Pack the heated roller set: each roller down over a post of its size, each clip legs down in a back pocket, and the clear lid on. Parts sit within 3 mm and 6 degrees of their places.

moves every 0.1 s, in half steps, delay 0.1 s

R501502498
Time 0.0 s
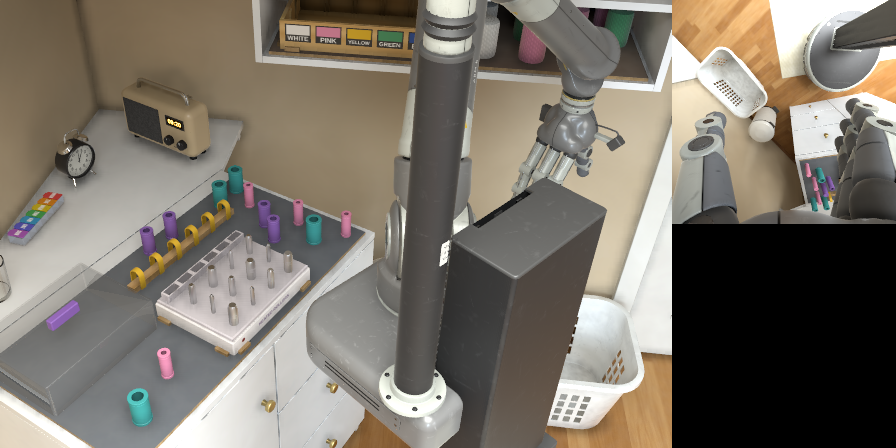C539 R607719553500600500425500433152t500408676i530590678m500590678r470590678e542593506

B505500500
B518500500
B529500500
B531500500
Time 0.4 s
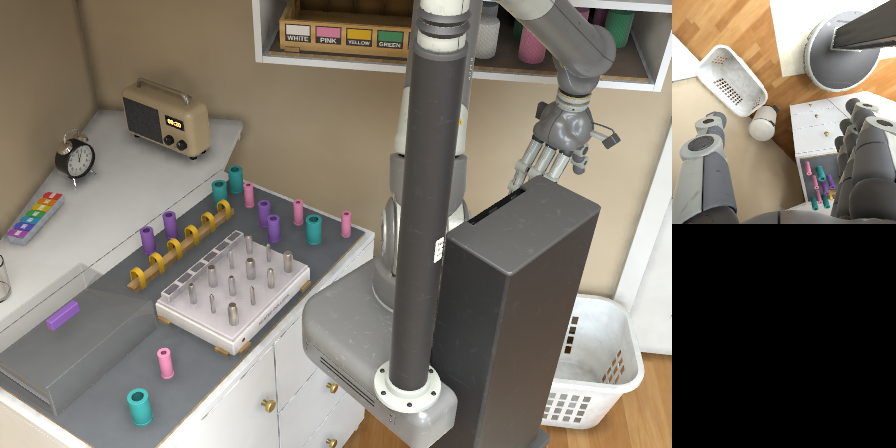C539 R603719558500600500425500434152t500408676i530590678m500590678r470590678e537593511

B522500500
hold
hold
hold
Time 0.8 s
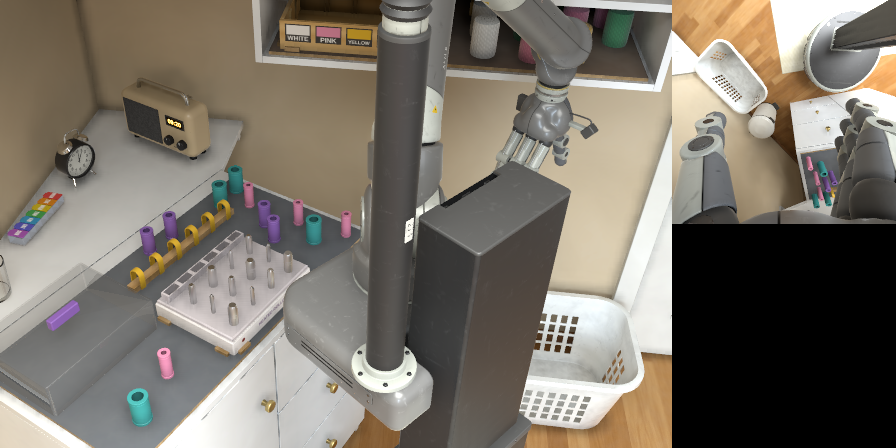C539 R599719562500600500425500434152t500408676i530590678m500590678r470590678e533593516

hold
hold
hold
hold
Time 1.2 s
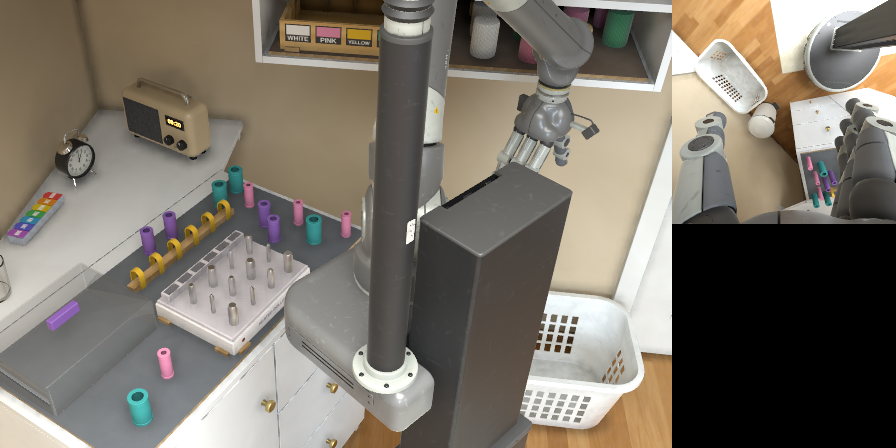C539 R599719562500600500425500434152t500408676i530590678m500590678r470590678e533593516

hold
hold
Ri500502499r500502499
Ri500510495r500510495
Ri500520490r500520490
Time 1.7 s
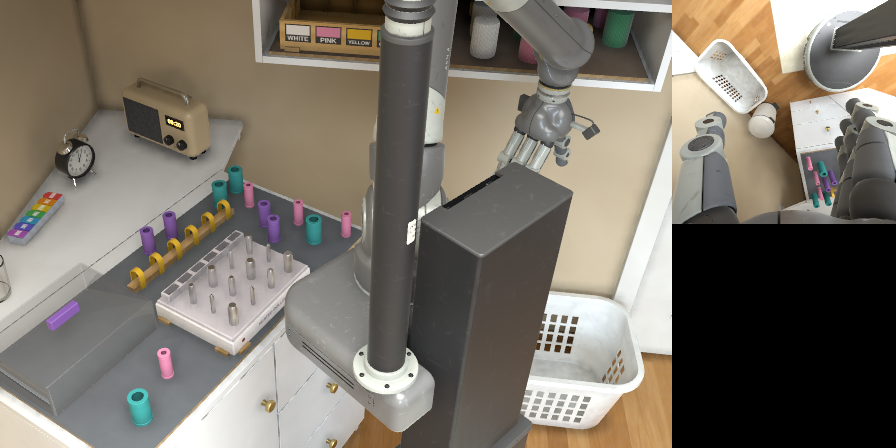C539 R599719562500600500425500434152t500408676i530590678m500590678r470590678e534593516

Ri500523487r500523487
Ri500524484r500524484
hold
Ri500509492r500509492
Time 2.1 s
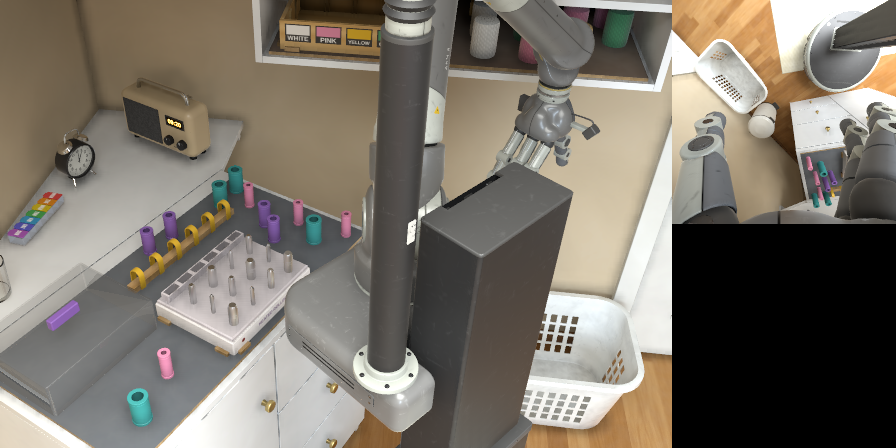C539 R599719562500600500425500434152t500407676i530619662m500590678r470619662e534593516

hold
hold
R472496494500504500500t500508500m500493500
R443492493500508500500t500512500m500488500
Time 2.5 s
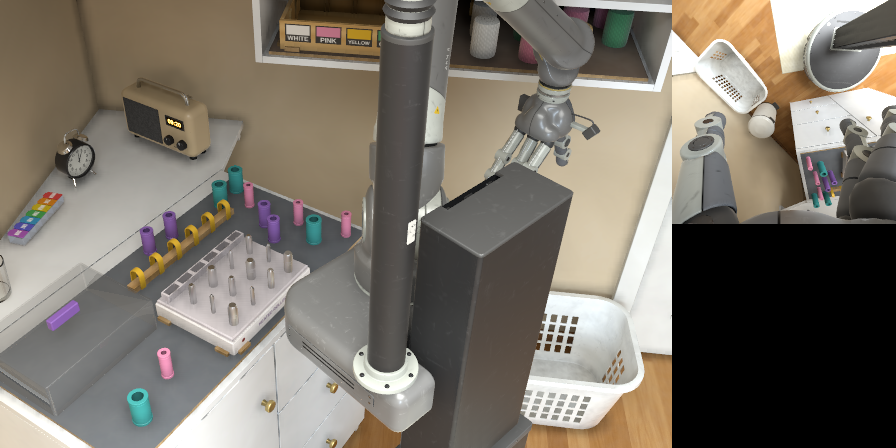C539 R598719562500600500425500434152t500408676i530624657m500590678r470624657e532592514

R433490493500510500500t500511500m500489500
R438490493500510500500t500509499m500490499
R445492494500508500500t500507499m500490499
R448492493499508502500t500507500m500489500e464492478
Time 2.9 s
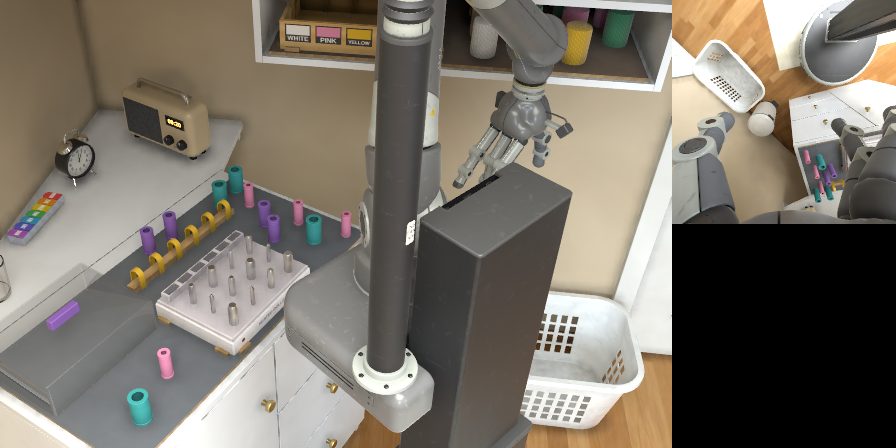C539 R584716561501600500420501440129t500422676i530624657m500574678r470624657e526587504

R452494494499508502500t500507500m500488500e451500496
R458496496499506502500t500507500m500488500e442506507
R462496497499504502500t500508500m500488500e437508511
R464494495500506500500t500508499m500495500e437510511
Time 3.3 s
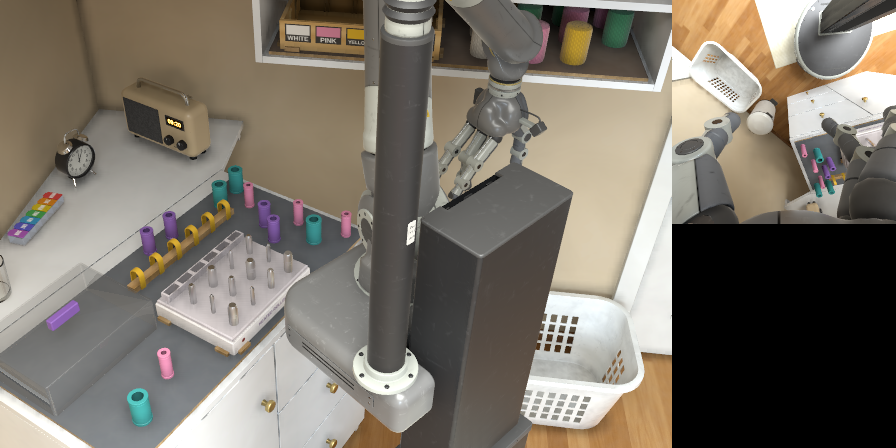C539 R573715560500600500417500444106t500430676i530624657m500560678r470624657e516587502

R463494493500506500500t500508499m500495500e436512509
R462494494500506500500t500509500e434516508
R455494494499506502500t500509500m500497500e422520507
R445492494499508502500t500502501i500499501m500492500r500499501e410526503
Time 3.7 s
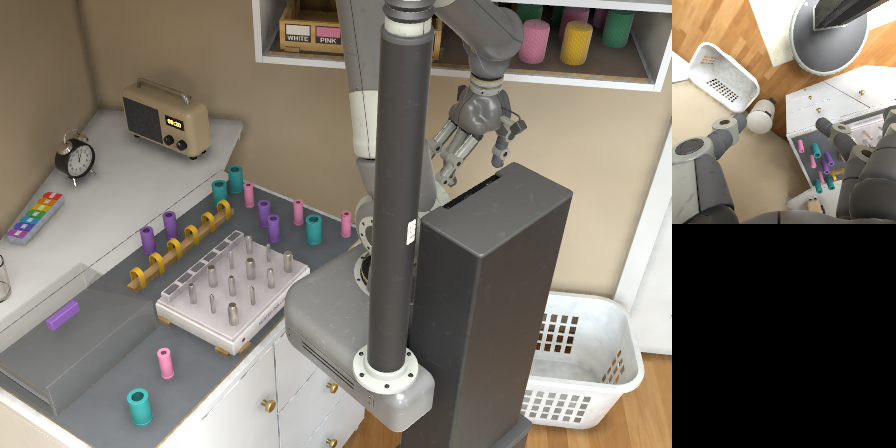C539 R564713559501600500414501448091t500439676i530624657m500554678r470624657e504589501

R438492493500508500500t500499500i500501500m500499500r500501500e403530500
R434490491500508500500t500502500e395538497
R422486491499512502500t500504500e377552491
R404486491499514502500t500502500i500499501m500498500r500499501e362572482
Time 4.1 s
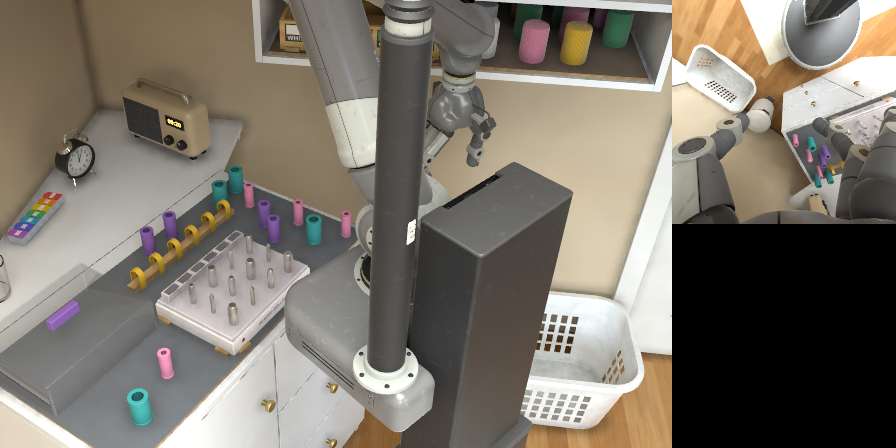C539 R550710558501600500411501455087t500441676i530626656m500552678r470626656e482596497

R396486489499514502500t500509500i500496503m500484499r500496503e358588474
R398486486499514502500t500502500i500499500m500501500r500499500e367598471
R404486488499516502500i500501499r500501499e380606470
R406486489499516502500e394616471
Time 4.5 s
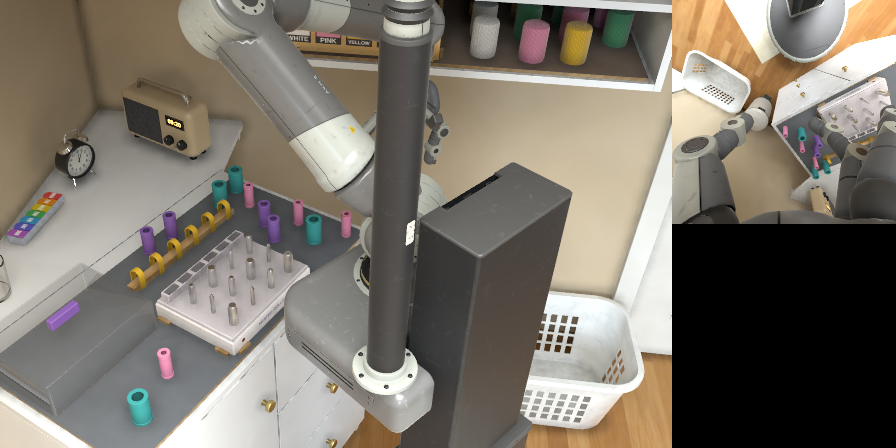C539 R527706556501600501406502465076t500446676i530623658m500546678r470623658e454616488

R403488490498514503500e409620472
R400488487498514503500e422626474
R400486487498516503500e435628474
R396486489498516503500e450626477
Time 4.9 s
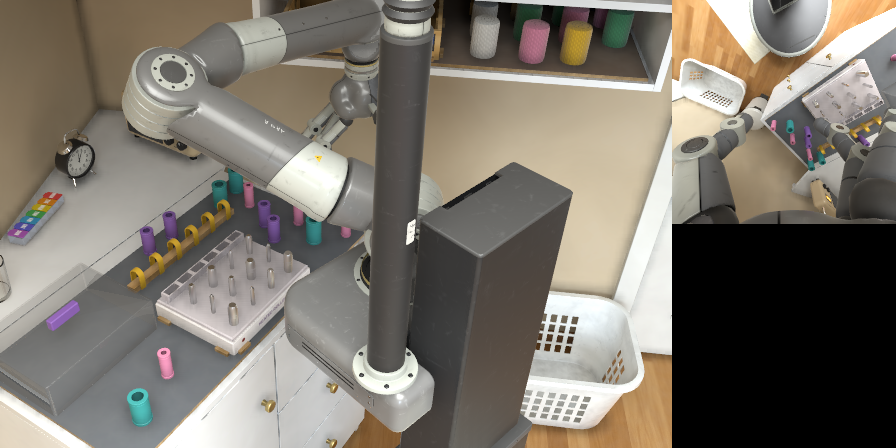C539 R507703554501600501403502475083t500445676i530625657m500552678r470625657e439636481

R387486488498518503500e462620477
R381484489498518503500e474608481
R381484489498518503500e484592485
R384484488495520504500e490570487
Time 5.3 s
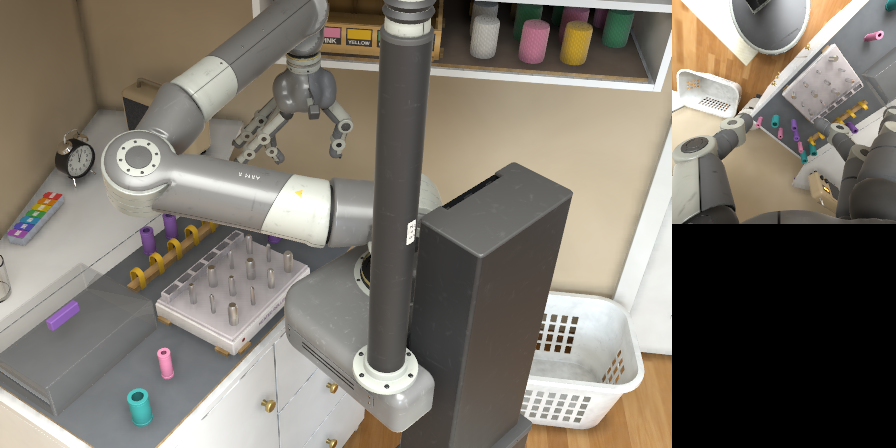C539 R478698552501600502401502489084t500445676i530625657m500552678r470625657e429667470

R386484490495520504500e495550494
R403486493498516503500e498530496
R449494495e500510507
hold
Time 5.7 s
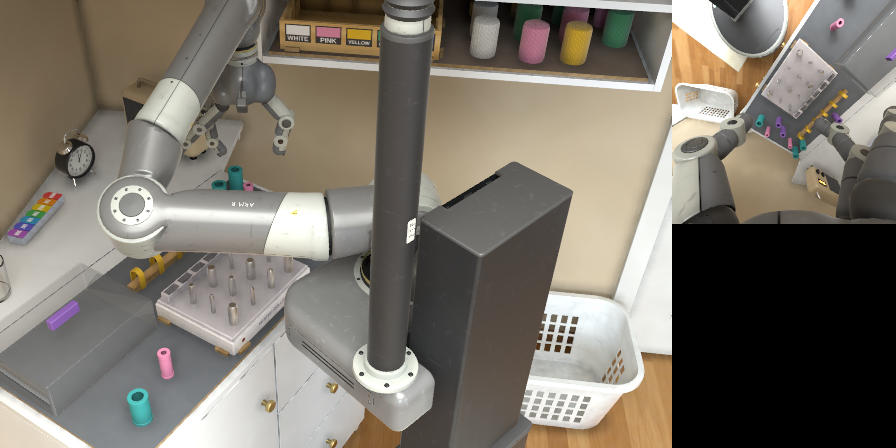C539 R455694550501600502400501501084t500445676i530625657m500552678r470625657e429674465

hold
R506504502
hold
hold
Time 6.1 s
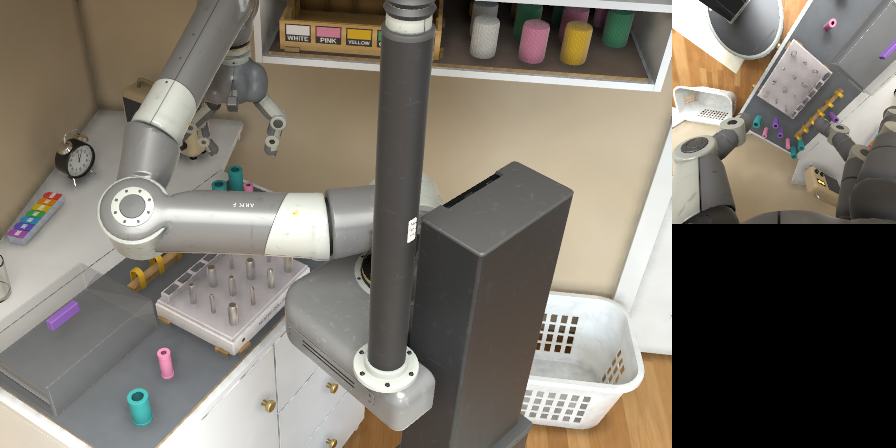C539 R455694550500600500400500501084t500445676i530625657m500552678r470625657e429674466

hold
hold
R504502498
R505502496
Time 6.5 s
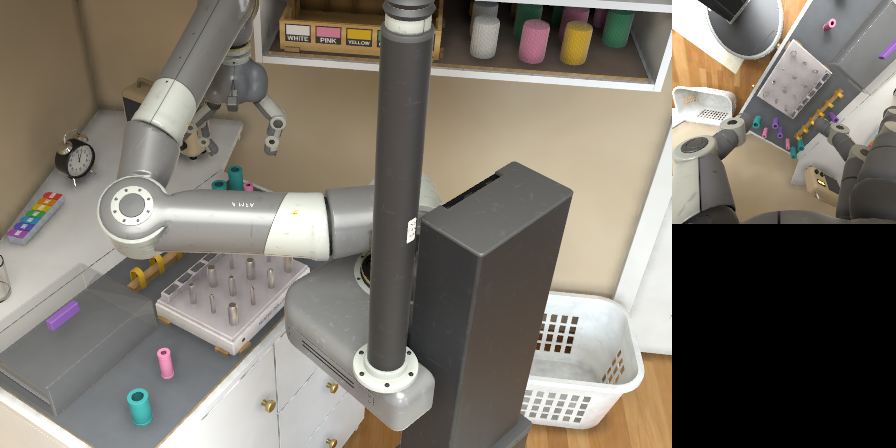C539 R455694550500600500400500501084t500445676i530625657m500552678r470625657e429673466

hold
hold
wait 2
R504500498
R506502499497498500500
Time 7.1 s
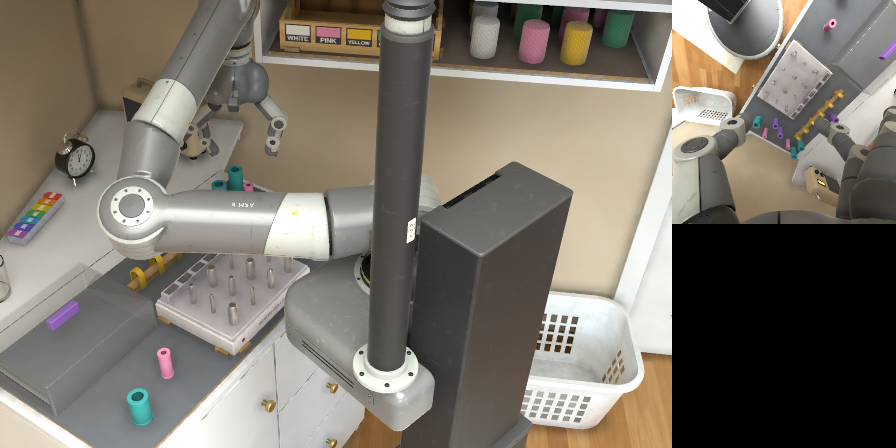C539 R455694550500600500400500501084t500445676i530625657m500552678r470625657e429674466

R510504500497496500500
R513506500496494502500
R516506499494492501500
R517506500493490500500
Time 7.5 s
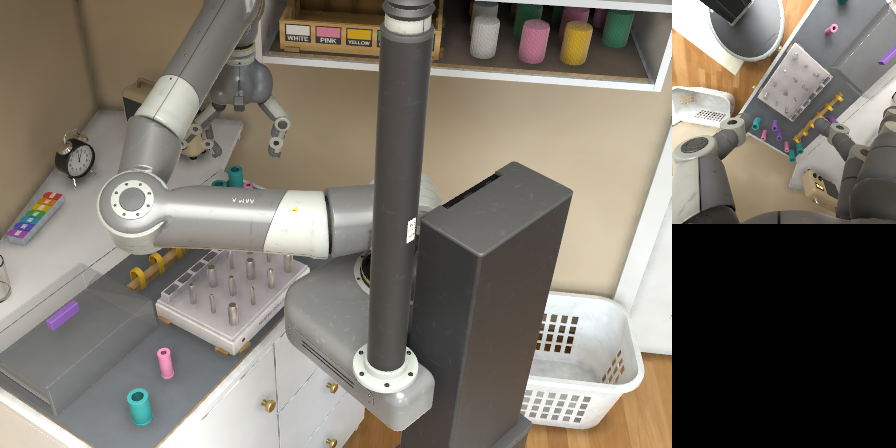C539 R457695550499600497400499497084t500445676i530625657m500552678r470625657e429672467

R519508502492488501500
R523510500490484503500
R526510499489482504500e502486534
R528512499488482503500
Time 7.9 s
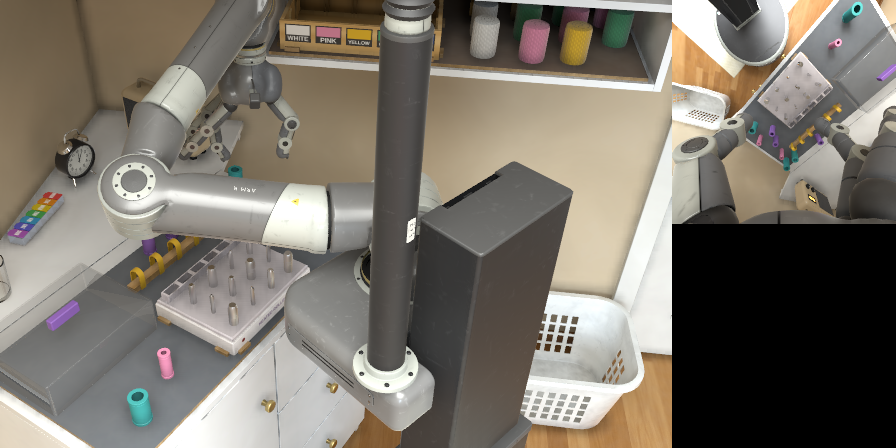C539 R461697550499599490401497486084t500445676i530625657m500552678r470625657e429667470

R527512500486480505500
R528514496487476508500
R531514496487474508500e507476538
R532514494486472509500e509474542
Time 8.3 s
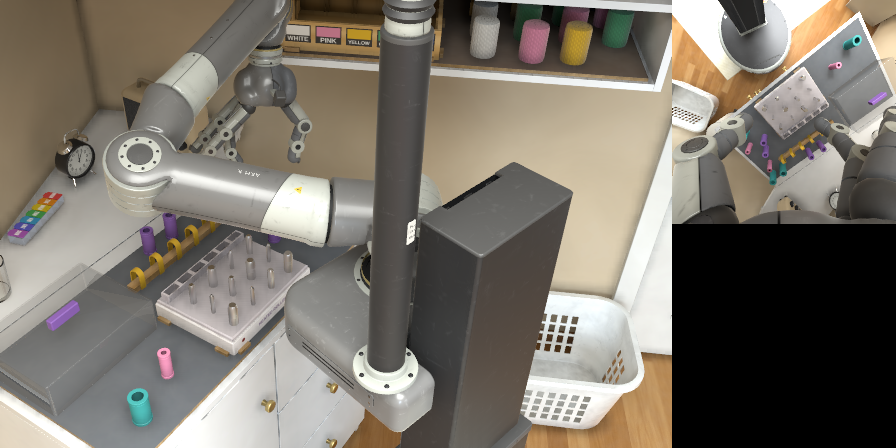C539 R468700549496597478406489468084t500445676i530625657m500552678r470625657e431659477

R530514493483470512500e511470543
R532514491484466515500e513466542
R530514490484464518500e515466541
R530514487486464519500e519462542
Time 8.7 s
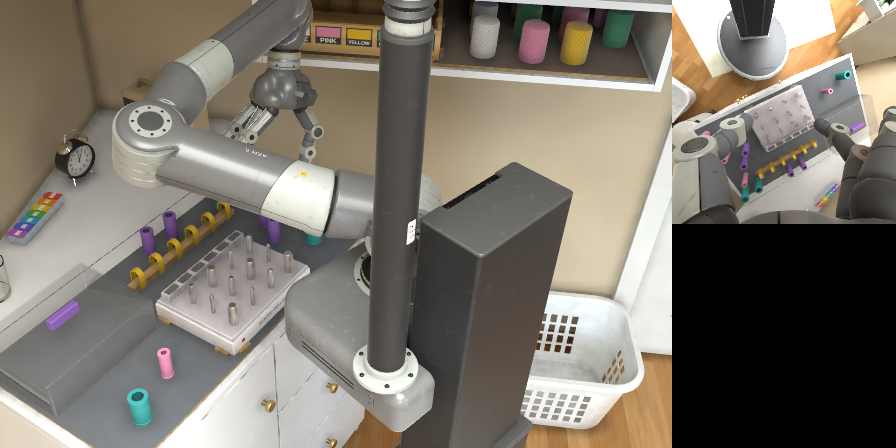C539 R474703548492593464419473447084t500445676i530625657m500552678r470625657e434650484

R528514486486462522500e521462543
R526512485485458526500e523462542
R525512484486456529500e525462541
R523510482487456530500e529460542
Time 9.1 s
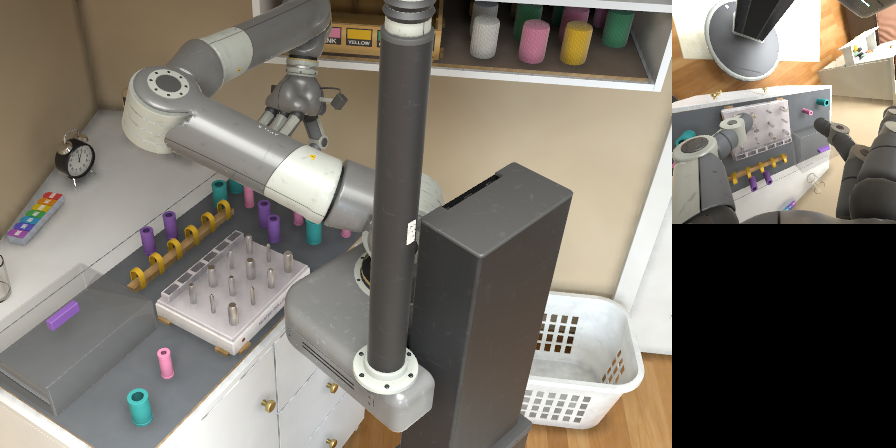C539 R479706545488587452443455431084t500445676i530625657m500552678r470625657e437642489

R522508481488456533500e532458541
R522506481490454537500e535458541
R519504482492452541500e537458537
R516502479493450542500e539458534
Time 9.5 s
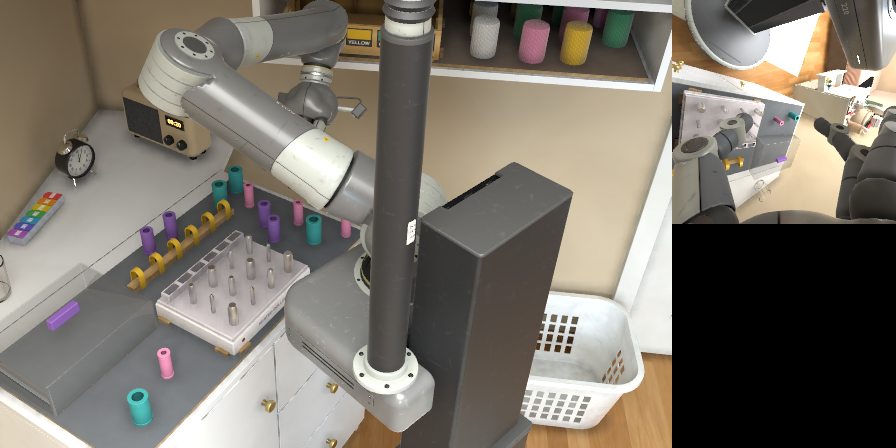C539 R483707540484577439491437423084t500445676i530625657m500552678r470625657e447628498

R513502480495450546500e540460533
R512500481496450549500e543460532
R513498482497448550500e547460530
R510498483501448553500e548462526
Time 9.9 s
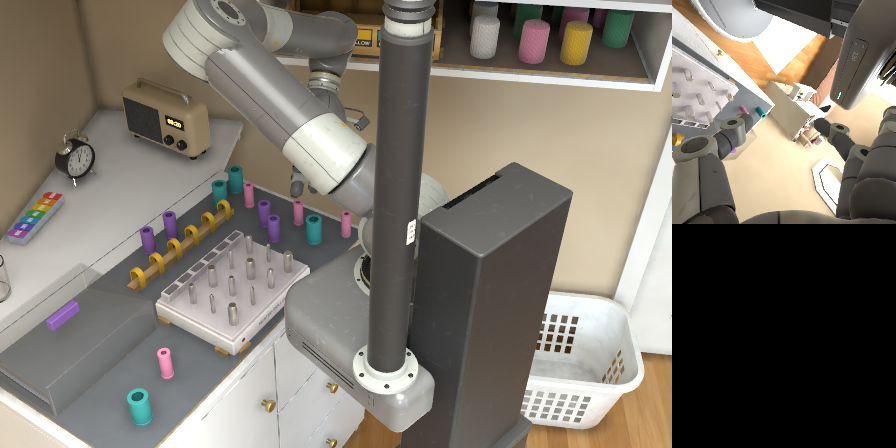C539 R486707536483568429545441433084t500445676i530625657m500552678r470625657e458617503

R507498480502448554500e548464523
R507498480503446557500e546466522
R506498482503444557500
R504500481503444557500
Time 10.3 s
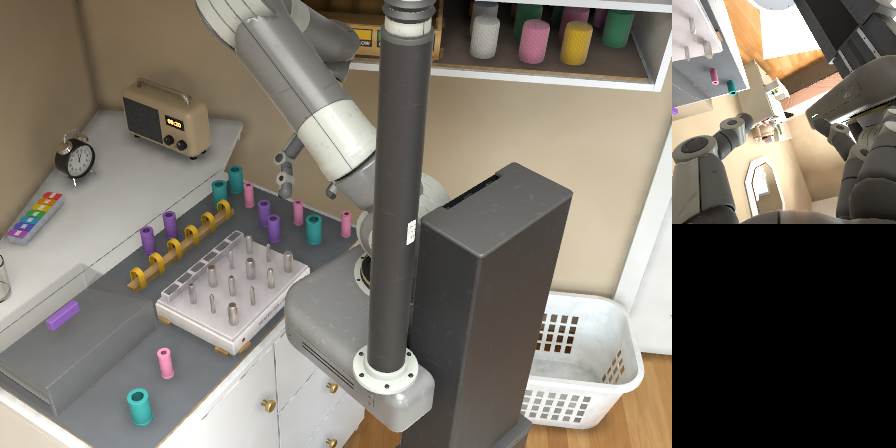C539 R487706532486562423588472461084t500445676i530625657m500552678r470625657e470607506

R502502481504444558500
R502502481504442558500
R500504480504442558500e541482515
R496504482504444555500e541484515
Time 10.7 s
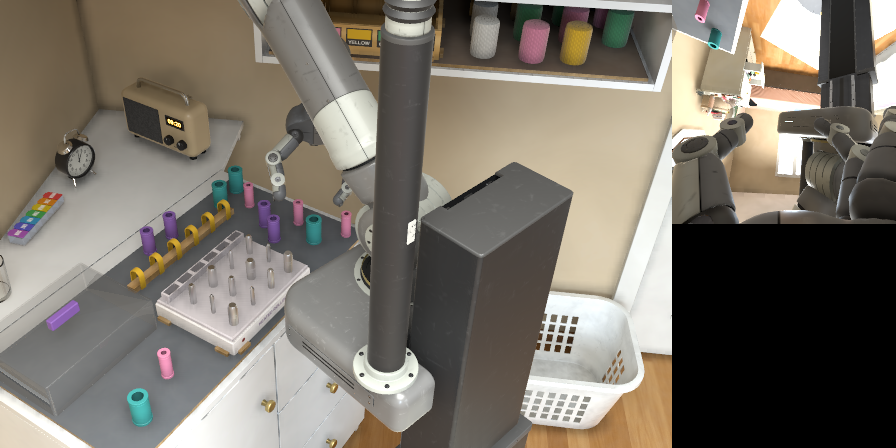C539 R487706528494559420598517505084t500445676i530625657m500552678r470625657e481600507

R496502485505446554500e533488512
R495502486505446554500e530490510
R492502487506446552500e528492509
R492500491507446550500e525492506
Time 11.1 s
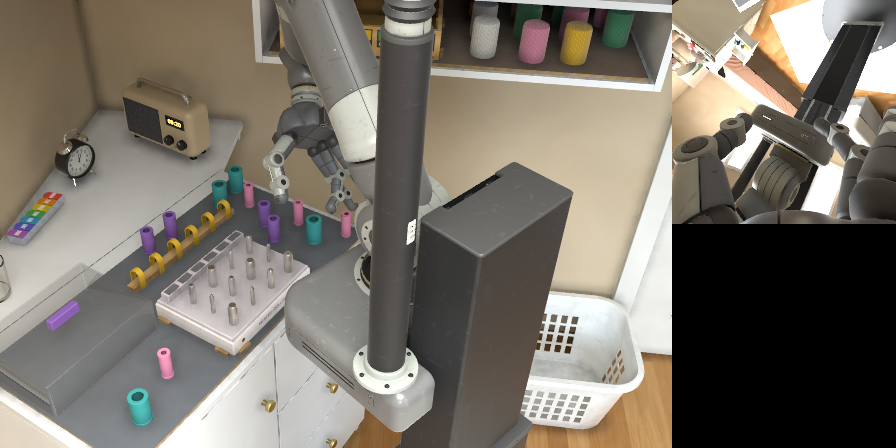C539 R485707526503561421572553544084t500445676i530625657m500552678r470625657e491595507

R489498494506446549500e522494504
R487498498507446548500e520494503
R486500502511446546500e520494500
R484498508512446544500e517494500
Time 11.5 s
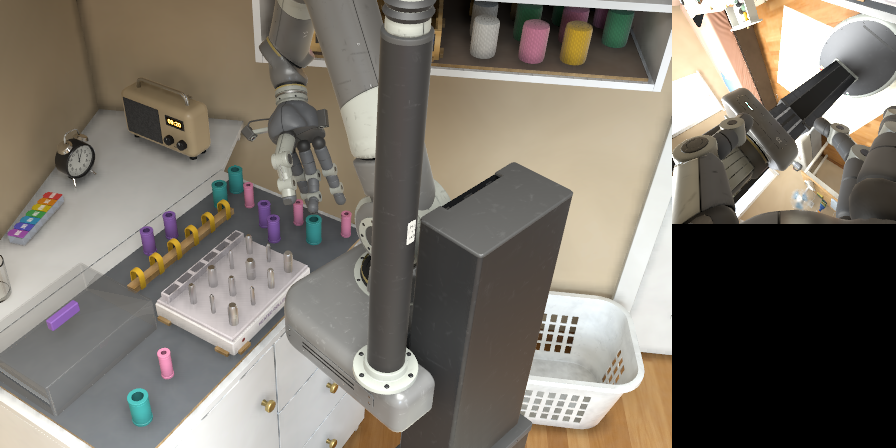C539 R482707526512569428523568569084t500445676i530625657m500552678r470625657e499591504

R480498513513444542500e516494499
R477498518516444542500e512496497
R474496521517444538500e511496496
R472494524518446536500e508496496
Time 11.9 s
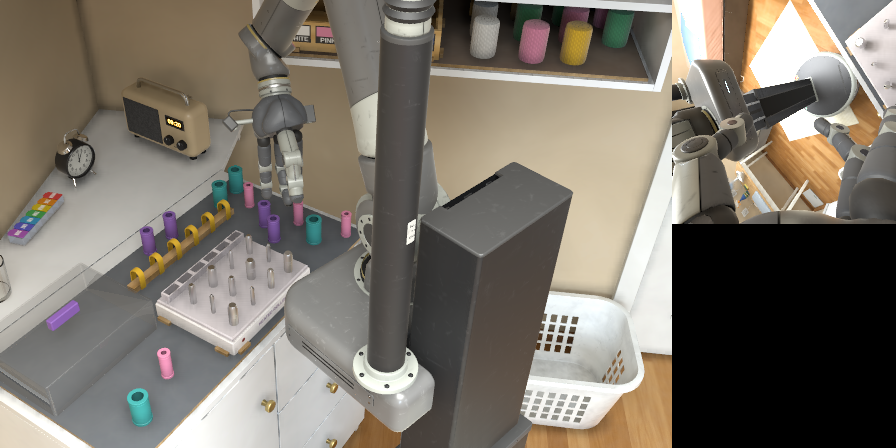C539 R477706530517581443470559575084t500445676i530625657m500552678r470625657e505588499

R467492528519448534500e508496496
R463490530522448531500e505498496
R460486530521450528500e504500498
R460484527521452526500e503500500
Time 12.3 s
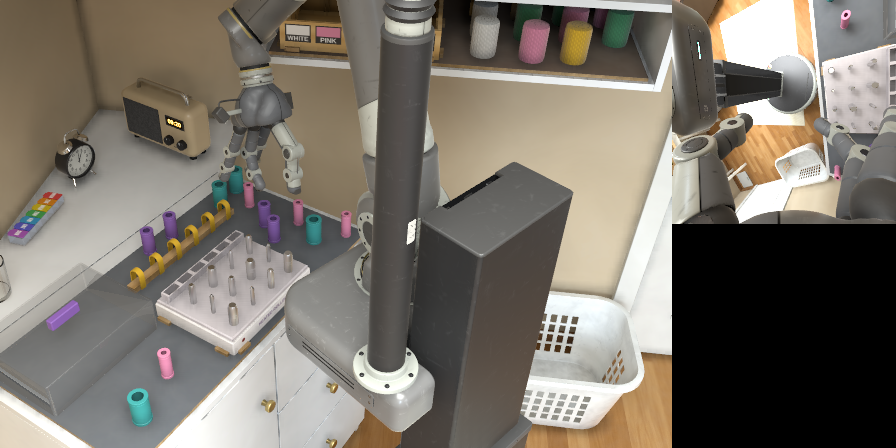C539 R468704538515592463430536561084t500445676i530625657m500552678r470625657e510585494

R461484526520454523500
R462482524520458520500
R462480521518460519500
R464480518518464516500
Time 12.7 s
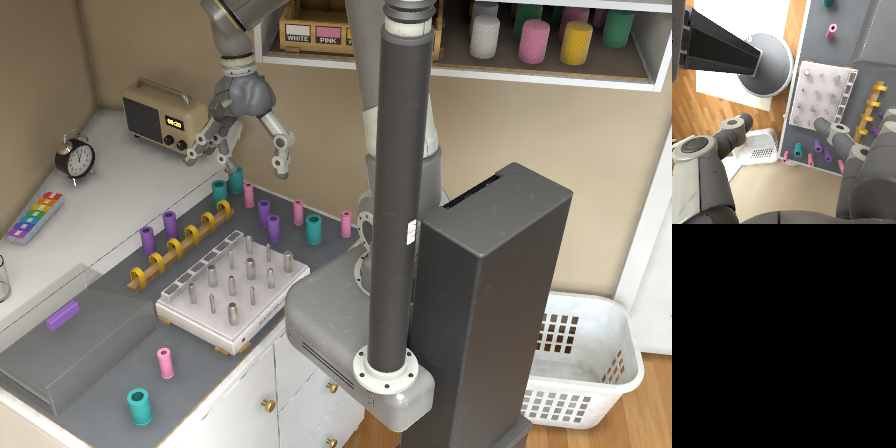C539 R459700544509598481408516537084t500445676i530625657m500552678r470625657e512584489

R466480515518468513500e497502510
R469480512514472511500e498502513
R474482511513476510500e495504514
R477486508511480508500
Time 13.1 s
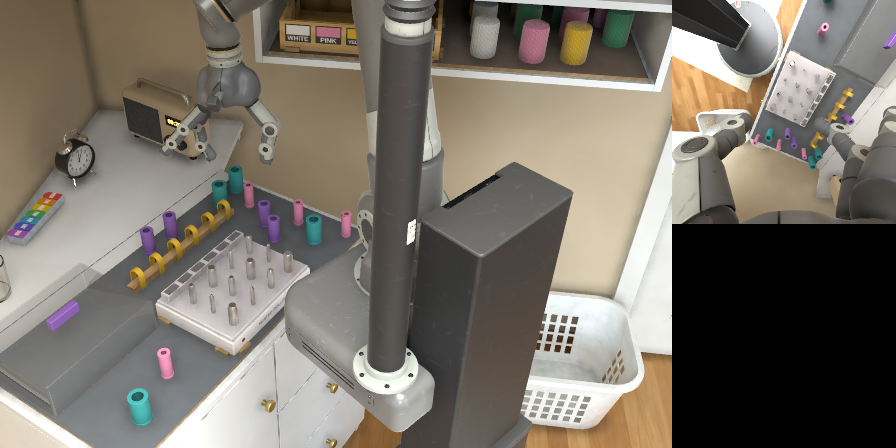C539 R452695548504600494401505516084t500445676i530625657m500552678r470625657e514583486

R482488504510484507500
R488490503506486505500
R494494501505490504500
R497498500
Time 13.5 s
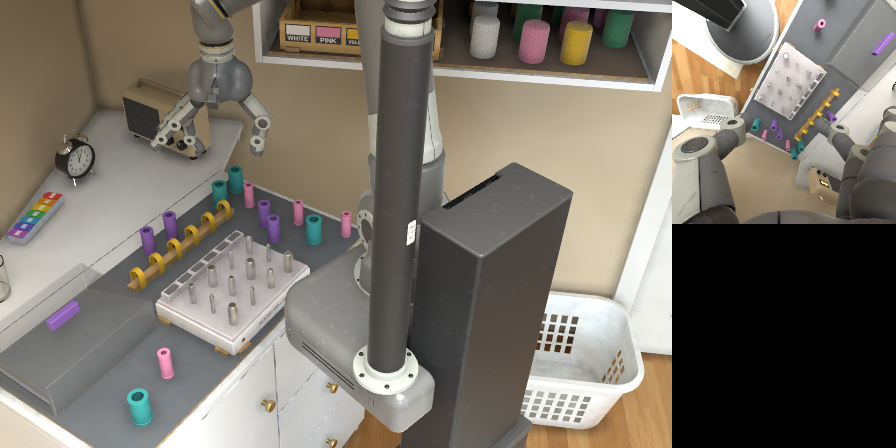C539 R448693549501600500400501506084t500445676i530625657m500552678r470625657e515583484

hold
hold
hold
R502504497
R502510497e486516529
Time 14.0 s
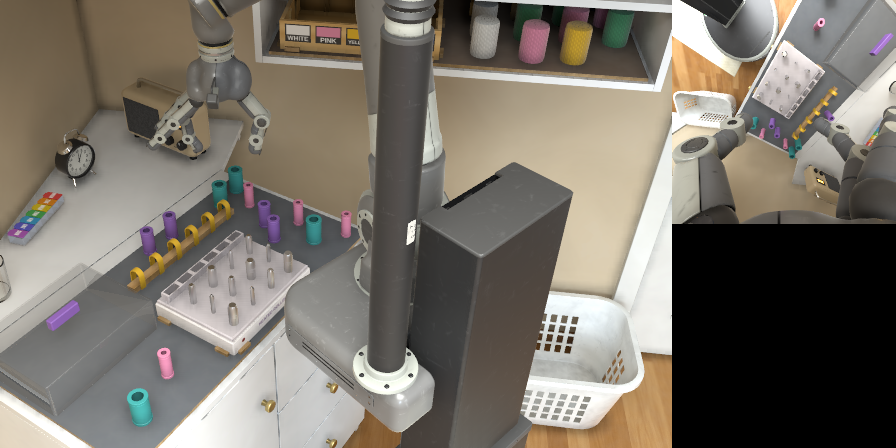C539 R448693549500600500400500506084t500445676i530625657m500552678r470625657e515583484

R501520498e487528528
R503530500e487538528
R502538497e487544528
R502548497e486548529
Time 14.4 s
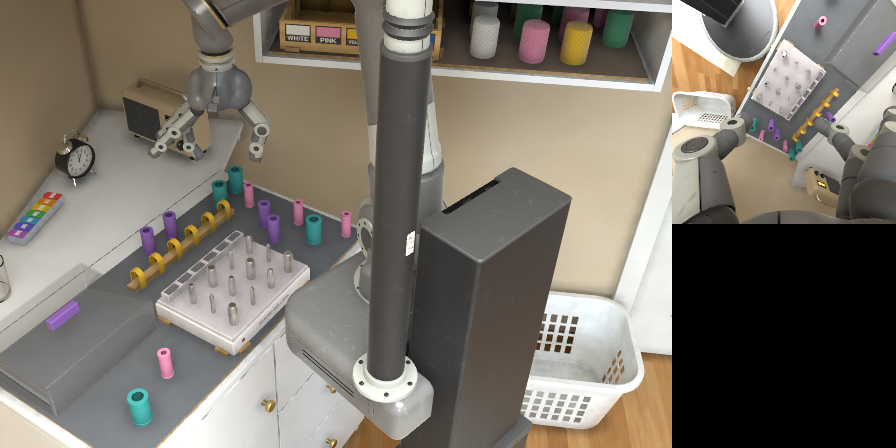C539 R448700549500600500400500506084t500445676i530625657m500552678r470625657e515589484

R502556497e483550532
R501550498e484548531
R501540498e485546526
R502538497e486546525
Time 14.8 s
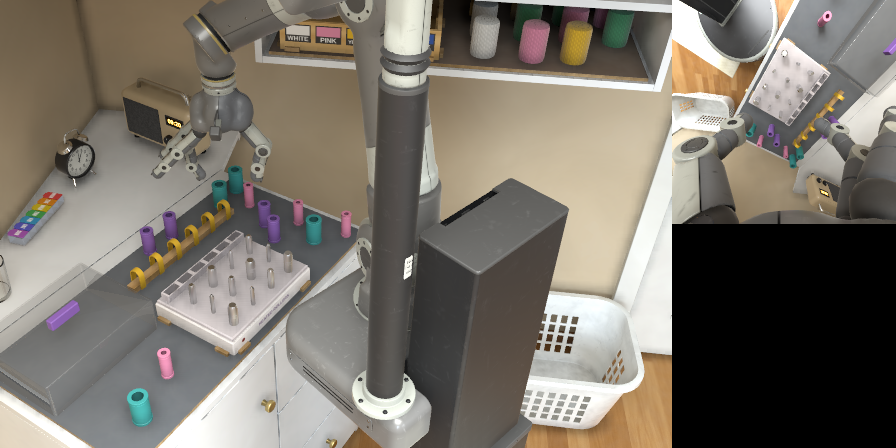C539 R448710549500600500400500506084t500445676i530625657m500552678r470625657e515598485

R502542497e486546525
R503540500e488546526
R503540500e488546526
R504538498e486546525
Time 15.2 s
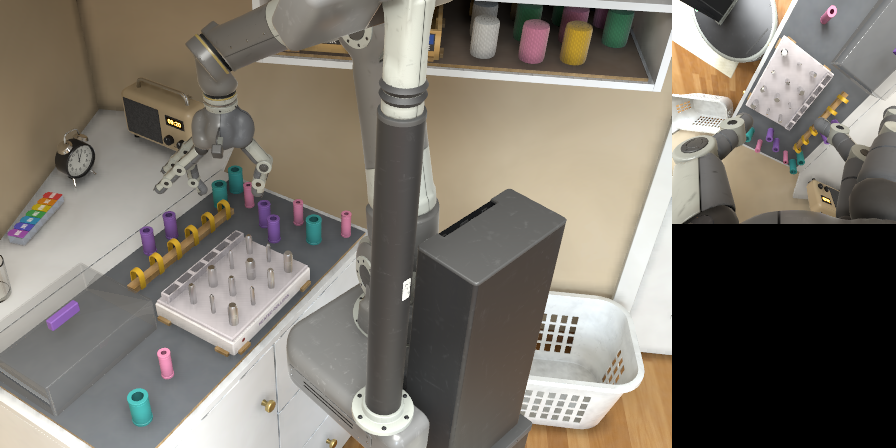C539 R448719549500600500400500506084t500445676i530625657m500552678r470625657e515607485

R502540497e486546525
R501538498e486546525
R501540498e488546526
R502540497e488546526
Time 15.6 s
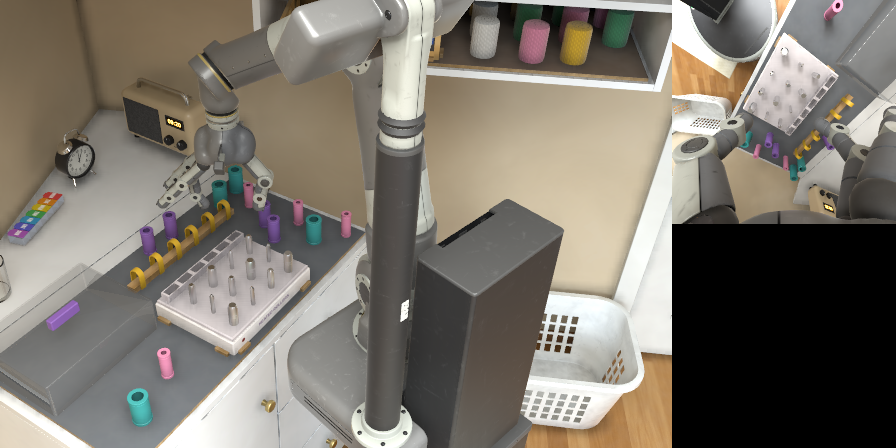C539 R448728549500600500400500506084t500445676i530625657m500552678r470625657e515616485

R504540498e486546525
R501542498e486546525
R501542498e486546525
R502542497e486546525
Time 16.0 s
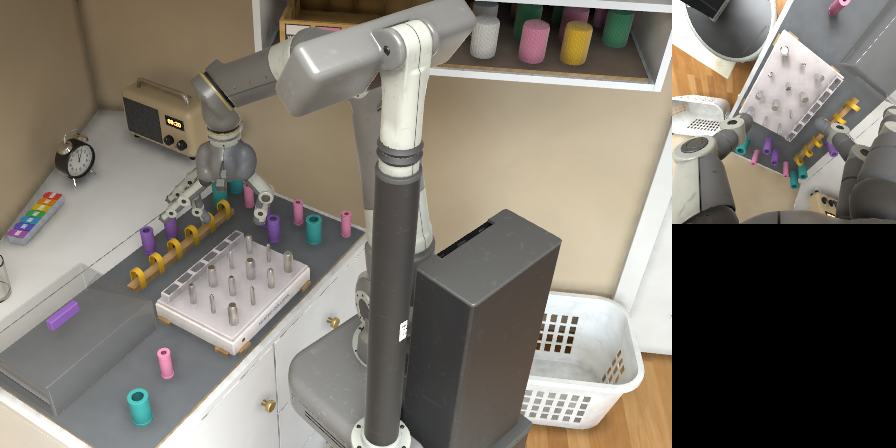C539 R448736549500600500400500506084t500445676i530625657m500552678r470625657e515623485

R502538497e488546523
R503536500e489546524
R503532500e489546522
R502524497e490540520
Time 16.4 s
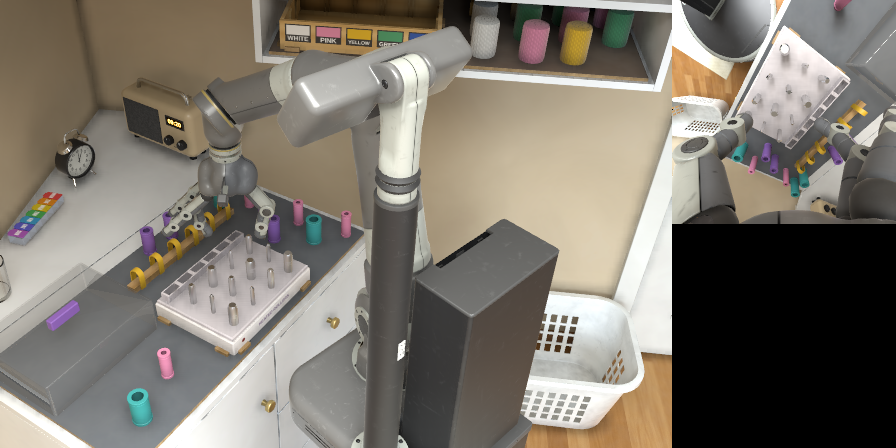C539 R448745549500600500400500506084t500445676i530625657m500552678r470625657e515634485

R501514496e489524522
hold
hold
hold
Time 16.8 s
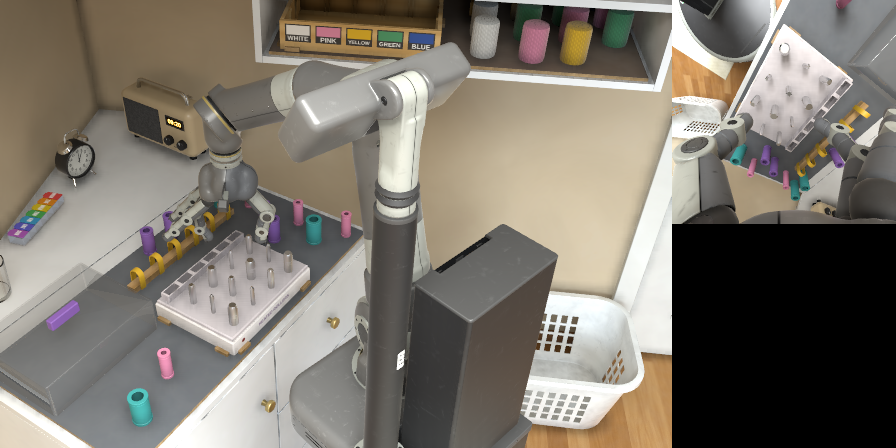C539 R448747549500600500400500506084t500445676i530625657m500552678r470625657e515637484

hold
R490492477500498500500
R472488454500492500500t500504500m500496500
R457504428500478503500t500512500m500488500
R445528409499466504500m500488500
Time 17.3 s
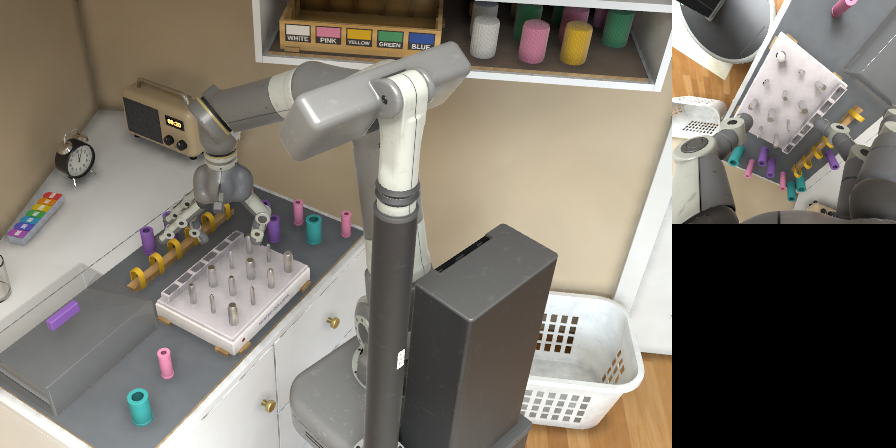C539 R443745543500600500400500501080t500447676i530625657m500551678r470625657e515636481

R439544402499458504500t500512500m500488500
R437552401499454504500t500512500m500488500
R439558402498452506500t500512500m500488500
R442564404498454506500t500503499m500496499
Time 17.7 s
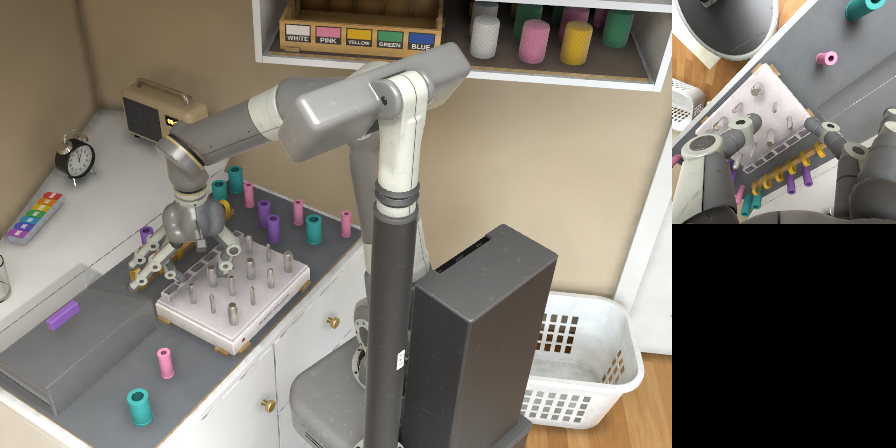C539 R429755521498600499405497468050t500461676i530625657m500535678r470625657e510637483

R446566412498458506500t500512497i500496504m500484496r500496504
R453566423496464505500t500503500i500499500m500499500r500499500
R466558445498478503500t500511498i500497502m500486497r500497502
R480546467500492503500t500501501i500502498m500504502r500502498
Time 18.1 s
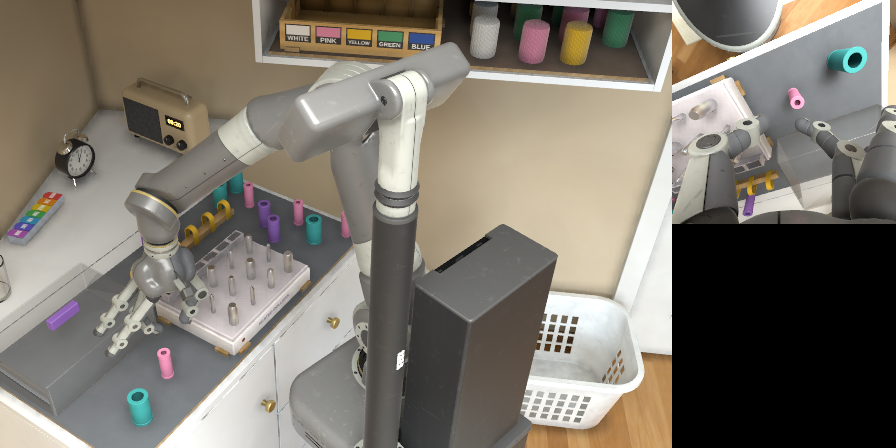C539 R418769503496600496419495442033t500469675i530622659m500525677r470622659e499641490

R492528484t500505499i500500501m500493499r500500501
Rt500498501i500502498m500507502r500502498
Rt500498501i500501499m500505501
hold
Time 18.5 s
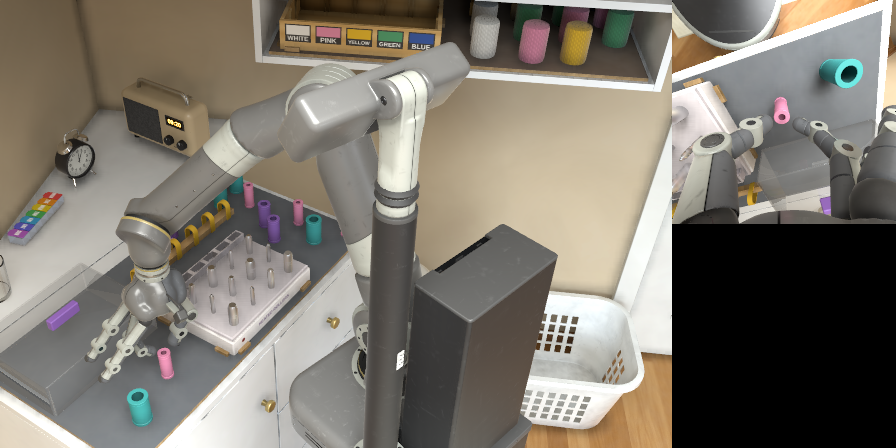C539 R416774500495600496420494441028t500472675i530623658m500524677r470623658e497642491

R501500498
hold
R501500498
R498500499
hold
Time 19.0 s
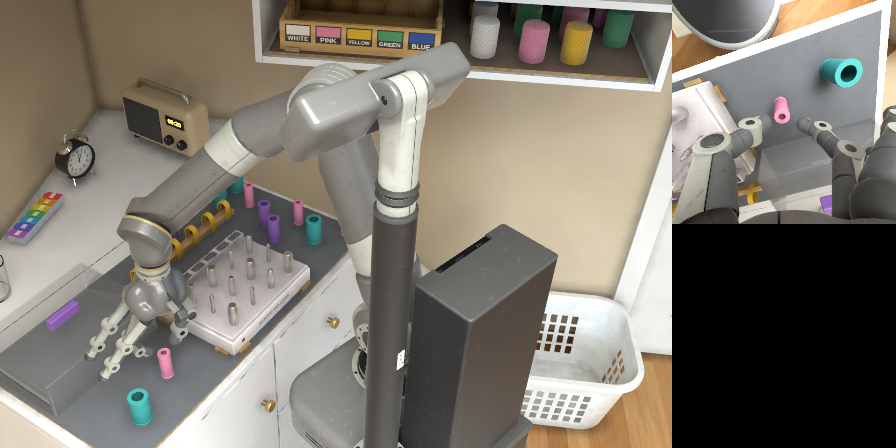C539 R416774500495600496420494441034t500470676i530624657m500528678r470624657e497642491

hold
hold
R504510498
R505518496t500504500m500497500
